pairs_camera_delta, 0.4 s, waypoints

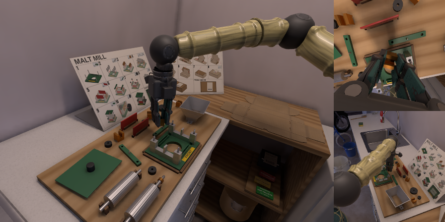R -22 26 628, -6 89 44, 90 -14 41, 23. Base. Camera 1363, 9 -86 -50

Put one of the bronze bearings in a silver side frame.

position x=+59 y=-18 z=+3 rotation rx=-0.4 ry=-21.8 rz=-15.4 grip=-23 | base forward=+0 left=+0 turn_left=+0.0
